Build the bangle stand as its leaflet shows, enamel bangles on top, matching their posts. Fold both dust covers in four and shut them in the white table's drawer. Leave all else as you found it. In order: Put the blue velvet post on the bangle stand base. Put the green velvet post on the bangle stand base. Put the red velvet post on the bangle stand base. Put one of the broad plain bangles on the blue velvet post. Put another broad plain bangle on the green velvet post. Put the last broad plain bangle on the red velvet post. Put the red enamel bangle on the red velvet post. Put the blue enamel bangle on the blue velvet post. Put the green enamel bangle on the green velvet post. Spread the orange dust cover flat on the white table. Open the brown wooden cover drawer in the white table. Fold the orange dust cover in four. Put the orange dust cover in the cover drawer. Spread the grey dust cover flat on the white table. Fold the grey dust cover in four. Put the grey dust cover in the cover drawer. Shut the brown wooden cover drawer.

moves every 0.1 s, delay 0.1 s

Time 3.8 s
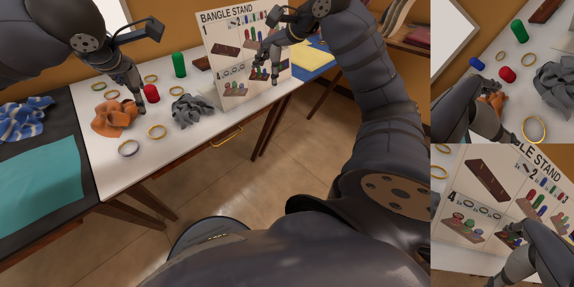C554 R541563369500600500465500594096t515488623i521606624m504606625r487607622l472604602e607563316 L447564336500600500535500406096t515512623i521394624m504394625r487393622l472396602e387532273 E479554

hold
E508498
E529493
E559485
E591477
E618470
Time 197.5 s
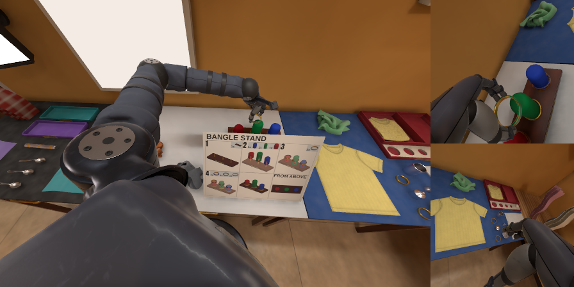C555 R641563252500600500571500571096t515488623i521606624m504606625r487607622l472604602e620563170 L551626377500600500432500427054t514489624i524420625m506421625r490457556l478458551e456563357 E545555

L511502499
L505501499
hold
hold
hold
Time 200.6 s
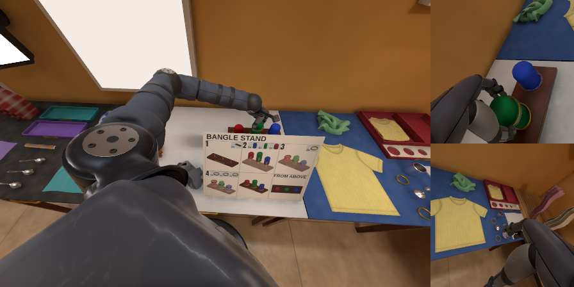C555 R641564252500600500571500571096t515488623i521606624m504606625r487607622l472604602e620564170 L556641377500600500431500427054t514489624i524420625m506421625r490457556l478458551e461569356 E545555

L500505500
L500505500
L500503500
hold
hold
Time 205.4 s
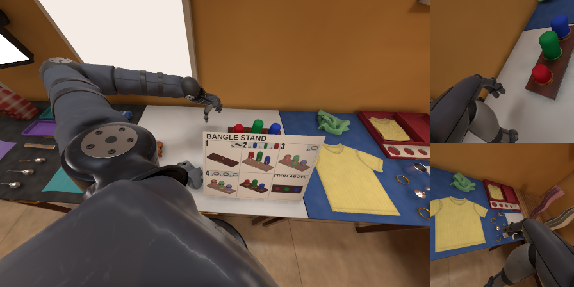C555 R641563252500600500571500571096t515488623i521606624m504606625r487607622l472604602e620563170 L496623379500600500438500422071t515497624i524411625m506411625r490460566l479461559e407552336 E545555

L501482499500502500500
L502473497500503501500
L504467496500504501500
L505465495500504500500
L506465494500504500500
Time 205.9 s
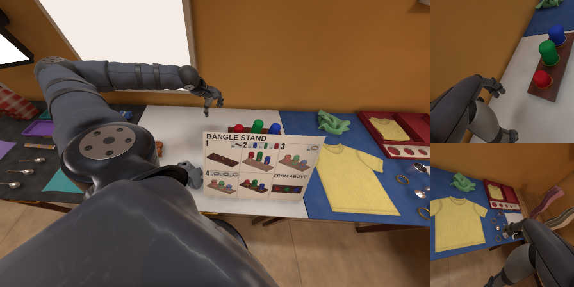C555 R641563252500600500571500571096t515488623i521606624m504606625r487607622l472604602e620563170 L498608377500600500433500425071t515497624i524411625m506411625r490460566l479461559e405551335 E545555

L507466491500505500500
L509466489500505500500
L510467488500504500500
L511469486500504500500
L513471483500505500500
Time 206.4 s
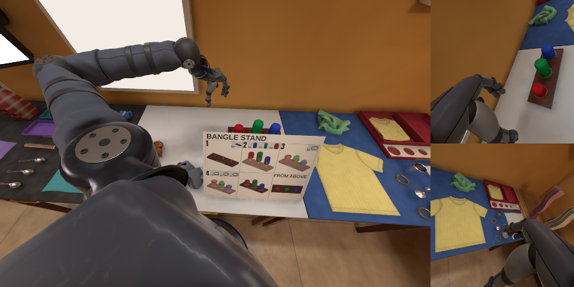C555 R641563252500600500571500571096t515488623i521606624m504606625r487607622l472604602e620563170 L502591372500600501428501431071t515497624i524411625m506411625r490460566l479461559e407550336 E545555

L514473482500505500500
L513476482499504501500
L512479484499503500500
L510485487500502500500
L506490491
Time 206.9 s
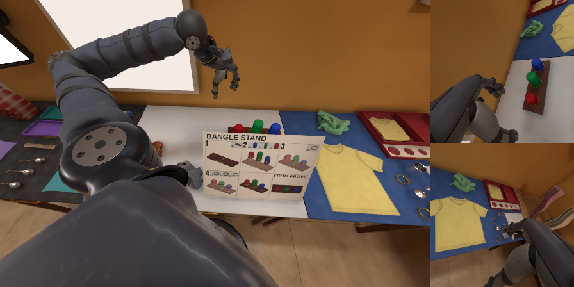C555 R641563252500600500571500571096t515488623i521606624m504606625r487607622l472604602e620563170 L510577362500600501423500437071t515497624i524411625m506411625r490460566l479461559e413549342 E545555

L503495496500501500500
hold
L500500500
hold
B500500499
B498500493
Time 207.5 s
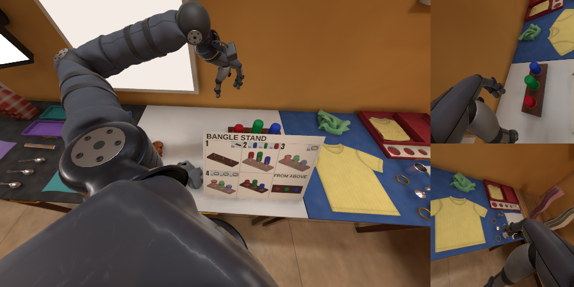C555 R641563252500600500571500571096t515488623i521606624m504606625r487607622l472604602e620563170 L511576360500600501422500437071t515497624i524411625m506411625r490460566l479461559e414549342 E545555

B495500482
B491500470
R500499497 L500499498 B487500458
B484501448
L501499498 B482501439
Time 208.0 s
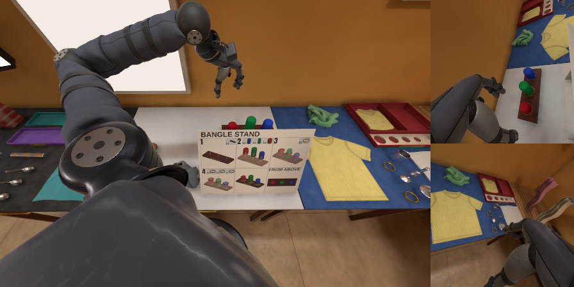C555 R641563252500600500571500571096t515488623i521606624m504606625r487607622l472604602e618563166 L511576360500600501422500437071t515497624i524411625m506411625r490460566l479461559e416549343 E545555

R500500498 B480501434
B479501429
B478502426
B477502425
B478502428
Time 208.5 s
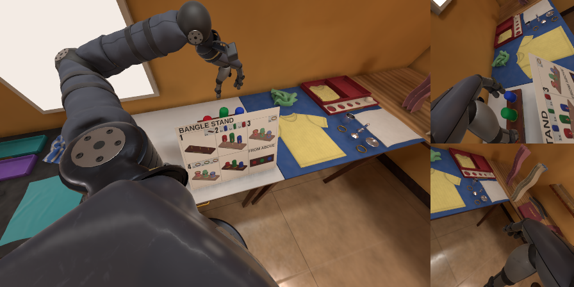C555 R641563251500600500571500571096t515488623i521606624m504606625r487607622l472604602e617563165 L511576360500600501422500437071t515497624i524411625m506411625r490460566l479461559e417549344 E545555

B479501432
B481501437
B483501444
B486501453
R500500501 B489501464
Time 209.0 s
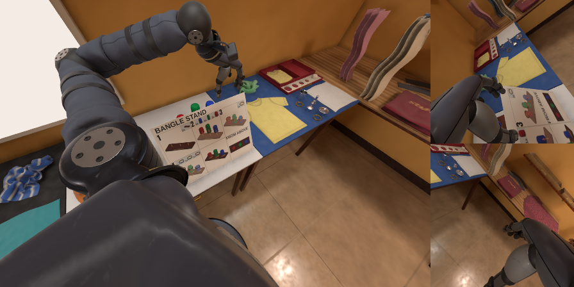C555 R641563251500600500571500571096t515488623i521606624m504606625r487607622l472604602e619563167 L511576360500600501422500437071t515497624i524411625m506411625r490460566l479461559e416549343 E545555

L499500501 B492500475
R499500503 B496500488
R499500503 L498501502 B496500497
B488500500
B477500501
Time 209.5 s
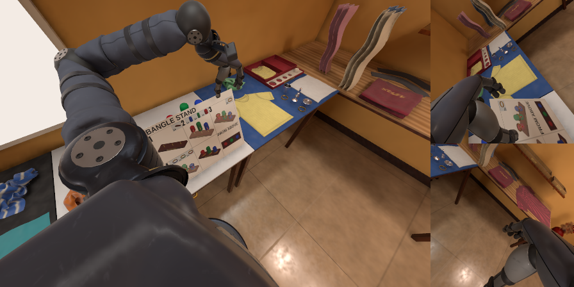C555 R641564252500600500571500571096t515488623i521606624m504606625r487607622l472604602e619563169 L510576360499600500422500437071t515497624i524411625m506411625r490460566l479461559e413549341 E545555

B466500501
B455500501
B447500501
B442500501
B438500500
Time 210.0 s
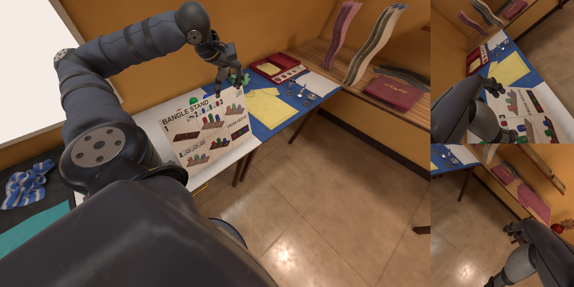C555 R641563252500600500571500571096t515488623i521606624m504606625r487607622l472604602e618563168 L510576361500600501422500437071t515497624i524411625m506411625r490460566l479461559e411549340 E545555

B436500500
B437500500
B440500501
B445500500
B453500500
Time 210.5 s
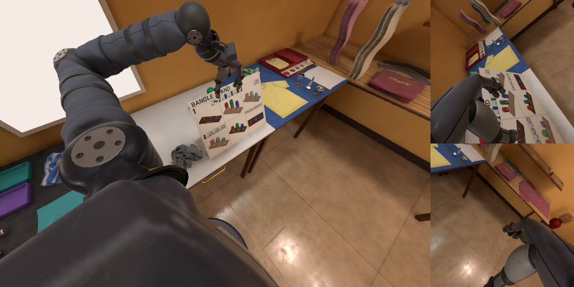C555 R641563252500600500571500571096t515488623i521606624m504606625r487607622l472604602e619563169 L511576361500600501422500437071t515497624i524411625m506411625r490460566l479461559e412549341 E545555

B462500500
B472500500
B483500500
B494500501
B500500505
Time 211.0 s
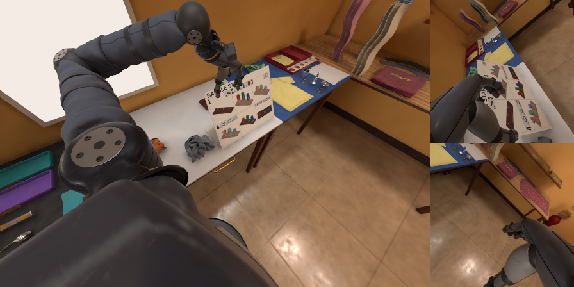C555 R641563252500600500571499571096t515488623i521606624m504606625r487607622l472604602e621563171 L511576361500600501422501437071t515497624i524411625m506411625r490460566l479461559e414549343 E545555

B501500512
B500500521
R498499500 B500500529
R497498500 B500500537
L499500500 B500500544
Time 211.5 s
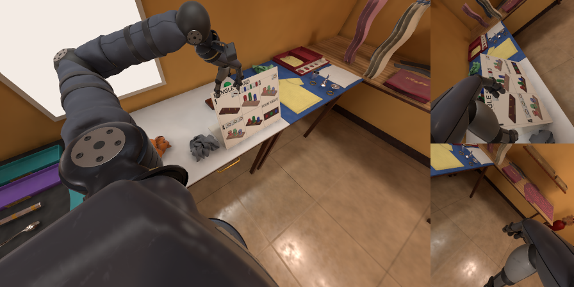C555 R641563252500600500571500571096t515488623i521606624m504606625r487607622l472604602e621563173 L511576361500600501422500437071t515497624i524411625m506411625r490460566l479461559e412549341 E545555

B500500551
B500500556
R499500501 L498500500 B500500562
B500500567
B500500571
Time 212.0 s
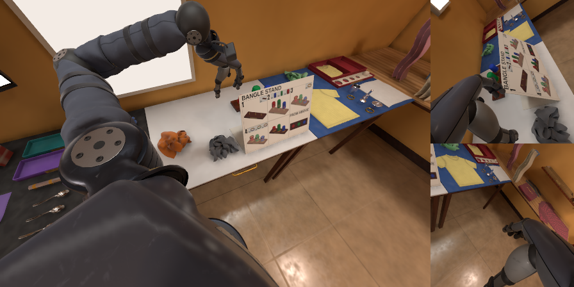C555 R641563252500600500571500571096t515488623i521606624m504606625r487607622l472604602e622563175 L510576361500600501422500437071t515497624i524411625m506411625r490460566l479461559e410549340 E545555

B500500574
B500500577
B500500579
B500500581
B500500581
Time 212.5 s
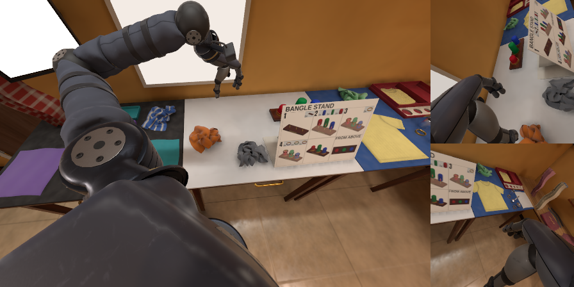C555 R641563252500600500571500571096t515488623i521606624m504606625r487607622l472604602e622563175 L510576361500600501422500437071t515497624i524411625m506411625r490460566l479461559e409549339 E545555

B500500580
B500500579
B500500577
B500500574
B500500570
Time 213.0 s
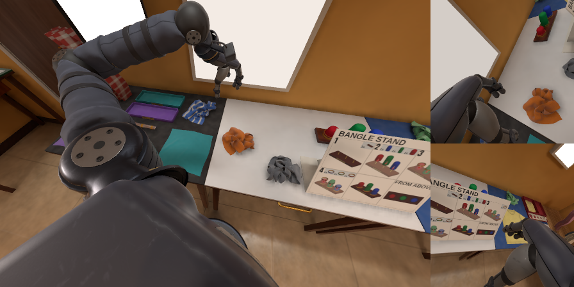C555 R641563252500600500571500571096t515488623i521606624m504606625r487607622l472604602e620563171 L510576361500600501422500437071t515497624i524411625m506411625r490460566l479461559e413549342 E545555

B500500566
B500500560
B500500554
B500500548
R501500499 B500500542
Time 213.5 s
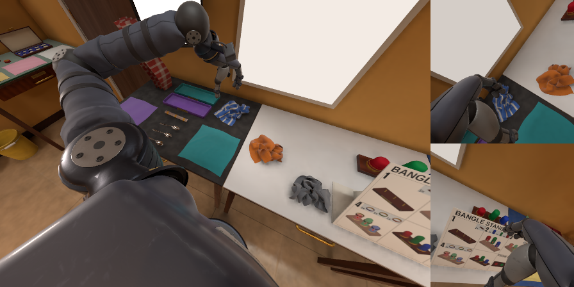C555 R641563252500600500571500571096t515488623i521606624m504606625r487607622l472604602e621563173 L510576360500600501422500437071t515497624i524411625m506411625r490460566l479461559e411549340 E545555

L501499499 B500500535
R500500499 B500500527
L501500500 B500500519
R500500498 L501500500 B500500511
R501500498
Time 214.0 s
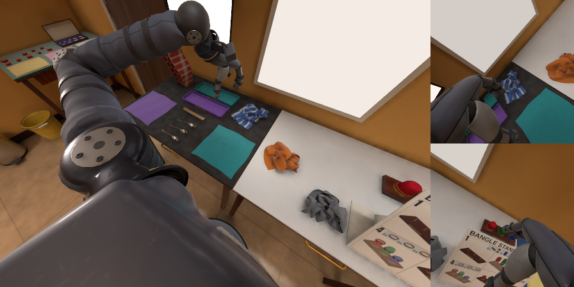C555 R641563252500600500571500571096t515488623i521606624m504606625r487607622l472604602e620563171 L510576361500600501422500437071t515497624i524411625m506411625r490460566l479461559e413549342 E545555

L501500499
hold
hold
hold
E497500
